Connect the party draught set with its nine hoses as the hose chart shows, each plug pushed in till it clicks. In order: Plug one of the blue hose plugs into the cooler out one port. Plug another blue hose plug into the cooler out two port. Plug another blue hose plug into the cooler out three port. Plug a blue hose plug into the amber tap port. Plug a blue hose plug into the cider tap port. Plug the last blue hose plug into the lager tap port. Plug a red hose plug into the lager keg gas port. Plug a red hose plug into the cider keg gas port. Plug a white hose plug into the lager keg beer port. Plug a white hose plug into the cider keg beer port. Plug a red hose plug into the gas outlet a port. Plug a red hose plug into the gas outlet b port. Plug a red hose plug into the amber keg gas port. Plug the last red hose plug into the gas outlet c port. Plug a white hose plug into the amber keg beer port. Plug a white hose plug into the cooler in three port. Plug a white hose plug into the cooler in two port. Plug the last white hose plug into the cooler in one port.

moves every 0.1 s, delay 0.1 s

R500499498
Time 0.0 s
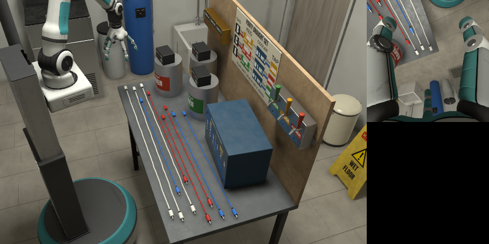C543 R415775693500600500448500585158t500410647i585472647m553573647r447573647l415472647e381643626

R504501492t500504500i496501500m498497500r502497500l504501500
R510503483499501500500t500507500i493502500m496494500r504494500l507502500
R518506472498503500500t500510500i491503500m494492500r506492500l509503500
R524509463498503501500t500510500i490503500m494491500r506491500l510503500
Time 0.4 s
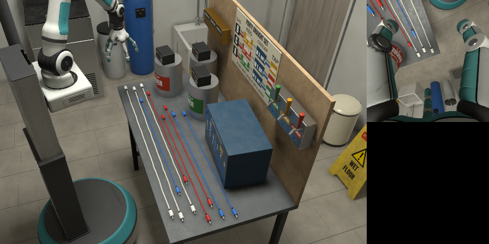C543 R418777688500600499449501586153t500415647i580474647m550568647r450568647l420474647e382643625

R529511456498503501500t500509500i490503500m494491500r506491500l510503500
R532512451497504500500t500506500i490504500m494491500r506491500l510504500
R533512449497504500500t500505500i490504500m493491500r507491500l510504500
R533512448498503500500t500505500i490504500m493491500r507491500l510504500
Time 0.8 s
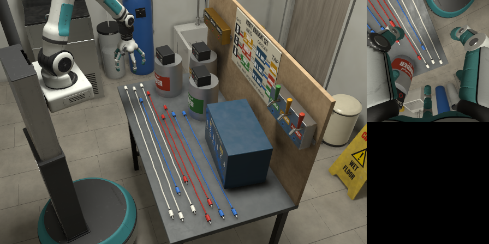C543 R431782668498600495454503589129t500426647i568478647m542558647r458558647l432478647e388643621

R533513448499503500500t500507500i490503500m493491500r507491500l510503500
R533513448499503500500t500508500i489503500m493491500r507491500l511503500
R534513448498503499500t500508500i489503500m493491500r507491500l511503500
R534513448498503499500t500508500i489503500m493491500r507491500l511503500
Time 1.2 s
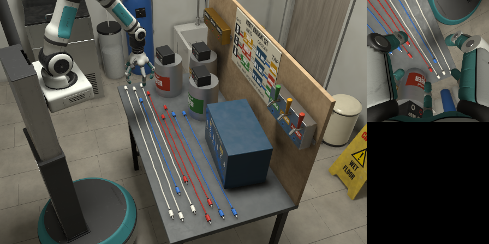C543 R446788646497600494458504591105t500434647i556482647m534547647r466547647l444482647e396644615

R534513448499503499500t500509500i489504500m493490500r507490500l511504500
R534512448500503498500t500509500i489504500m493490500r507490500l511504500
R533512448500503497500t500509500i489504500m493490500r507490500l511504500
R533513449499503497500t500510500i488504500m493490500r507490500l512504500
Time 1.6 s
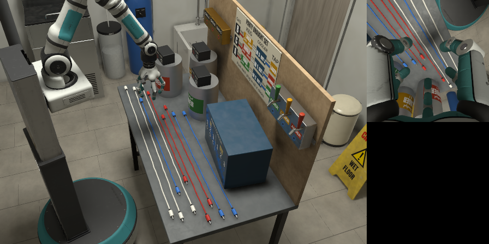C543 R461794624498600494462504592080t500445647i544486647m526536647r474536647l456486647e406647609

R532512453499503498500t500510500i488504500m493490500r507490500l512504500
R528511457499503498500t500511500i489504500m496495500r504495500l511504500
R524509463499503497500t500511499i494502499m496495499r504495499l506502499
R520507470499502497500t500512499i496501499m497496499r503496499l504501499
